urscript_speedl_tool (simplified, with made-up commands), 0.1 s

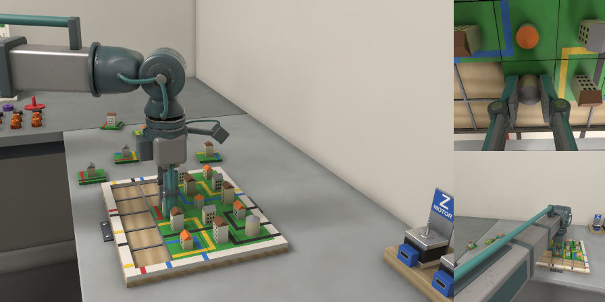R -93 368 658, 0 100 0, 37 0 -93, 22. Base. Camera 404, 1 38 93, 100 -2 0

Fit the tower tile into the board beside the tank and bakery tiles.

speedl(in_tool([-0.001, 0.006, 0.000, 0.00, 0.00, 0.00]), a=5)
rq_move(160)
set_base([0.000, 0.000, 0.00])
